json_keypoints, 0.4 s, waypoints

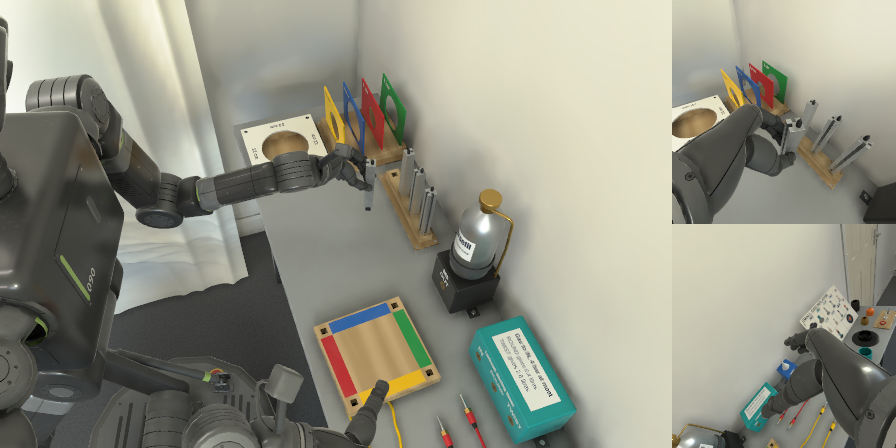R 499 -285 471, 67 57 -48, 66 -75 1, 96, tips 15 -12 123, 21 106 124, 4 106 125, -13 107 122, -28 104 102. L 502 343 156, 66 -7 -74, -11 -99 0, 15, tips 15 -30 124, 24 -60 125, 6 -60 126, -10 -43 56, -22 -42 51. Base. Camera 399 -489 1130, 2 59 -80, 100 -4 0
{"right": {"points": [418.8, -353.6, 528.0, 460.6, -241.0, 470.2, 536.7, -328.6, 471.2], "thumb": [15.0, -12.0, 123.1], "index": [21.1, 105.7, 124.2], "middle": [3.9, 106.3, 125.3], "ring": [-12.5, 106.7, 121.6], "little": [-28.2, 104.4, 102.2]}, "left": {"points": [422.4, 351.5, 245.5, 500.1, 325.2, 156.2, 504.2, 360.2, 156.4], "thumb": [15.2, -30.0, 124.2], "index": [23.9, -60.1, 125.5], "middle": [6.2, -60.3, 125.7], "ring": [-10.0, -42.7, 55.8], "little": [-21.6, -41.5, 51.2]}, "base": [0.0, 0.0, 0.000]}

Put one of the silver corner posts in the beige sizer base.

{"right": {"points": [419.0, -353.9, 528.0, 460.8, -241.3, 470.2, 536.9, -328.9, 471.1]}, "left": {"points": [403.2, 267.2, 245.4, 473.6, 226.8, 156.4, 481.4, 245.7, 156.4], "thumb": [17.1, -45.2, 119.7], "index": [22.8, -53.4, 123.4], "middle": [5.4, -51.6, 121.6], "ring": [-10.1, -42.9, 55.5], "little": [-21.2, -41.5, 51.3]}}
